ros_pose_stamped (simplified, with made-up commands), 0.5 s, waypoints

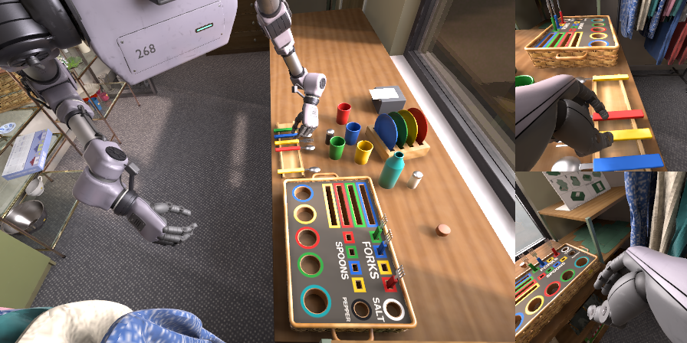R 177 -156 273, 9 72 -69, 96 -25 -14, 26, tips 15 26 125, 22 67 125, 5 67 125, -13 68 122, -33 68 109. L -28 415 67, -29 -45 -84, -91 40 10, 10, tips 15 -29 124, 22 -64 125, 5 -43 74, -11 -40 66, -27 -38 60. Base. Camera 583 -185 851, -54 34 -77, 62 78 -9
right_pose: {position: {x: 0.1765, y: -0.1557, z: 0.2731}, orientation: {x: -0.744, y: -0.540, z: -0.270, w: 0.287}}
right_gripper: {position: 0.0261}
right_thumb: {thumb_x: 0.0152, thumb_y: 0.0260, thumb_z: 0.1245}
right_index: {index_x: 0.0223, index_y: 0.0674, index_z: 0.1253}
right_middle: {middle_x: 0.0050, middle_y: 0.0669, middle_z: 0.1254}
right_ring: {ring_x: -0.0126, ring_y: 0.0678, ring_z: 0.1218}
right_little: {little_x: -0.0325, little_y: 0.0683, little_z: 0.1095}
left_pose: {position: {x: -0.0280, y: 0.4154, z: 0.0668}, orientation: {x: 0.535, y: -0.798, z: 0.111, w: 0.256}}
left_gripper: {position: 0.0096}
left_thumb: {thumb_x: 0.0149, thumb_y: -0.0293, thumb_z: 0.1240}
left_index: {index_x: 0.0220, index_y: -0.0643, index_z: 0.1255}
left_middle: {middle_x: 0.0050, middle_y: -0.0434, middle_z: 0.0744}
left_ring: {ring_x: -0.0113, ring_y: -0.0401, ring_z: 0.0663}
left_little: {little_x: -0.0271, little_y: -0.0377, little_z: 0.0599}
base: {forward: 0.0000, left: 0.0000, turn_left: 0.000}

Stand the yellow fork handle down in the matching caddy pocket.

right_pose: {position: {x: 0.1766, y: -0.1557, z: 0.2731}, orientation: {x: -0.744, y: -0.540, z: -0.270, w: 0.287}}
right_gripper: {position: 0.0258}
right_thumb: {thumb_x: 0.0153, thumb_y: 0.0256, thumb_z: 0.1245}
right_index: {index_x: 0.0223, index_y: 0.0672, index_z: 0.1256}
right_middle: {middle_x: 0.0050, middle_y: 0.0672, middle_z: 0.1254}
right_ring: {ring_x: -0.0130, ring_y: 0.0677, ring_z: 0.1218}
right_little: {little_x: -0.0324, little_y: 0.0684, little_z: 0.1094}
left_pose: {position: {x: -0.0307, y: 0.4156, z: 0.0292}, orientation: {x: 0.537, y: -0.795, z: 0.110, w: 0.259}}
left_gripper: {position: 0.0094}
left_thumb: {thumb_x: 0.0149, thumb_y: -0.0291, thumb_z: 0.1240}
left_index: {index_x: 0.0217, index_y: -0.0645, index_z: 0.1255}
left_middle: {middle_x: 0.0050, middle_y: -0.0434, middle_z: 0.0751}
left_ring: {ring_x: -0.0113, ring_y: -0.0401, ring_z: 0.0669}
left_little: {little_x: -0.0271, little_y: -0.0378, little_z: 0.0599}
